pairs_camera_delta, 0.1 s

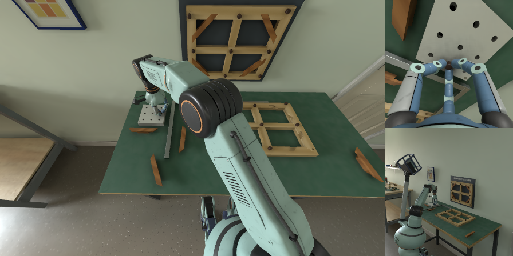R -173 -87 688, 0 55 83, 1 -83 55, 11, tips 0 -14 146, 12 7 146, -11 7 146. Base. Camera 560, 0 -55 -83

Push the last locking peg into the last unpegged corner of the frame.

position x=+0 y=-7 z=-10 rotation rx=+0.0 ry=+0.1 rz=+0.0 grip=-11 thumb thumb_x=+0 thumb_y=+12 thumb_z=-6 index index_x=-15 index_y=-9 index_z=-9 middle middle_x=+15 middle_y=-9 middle_z=-9
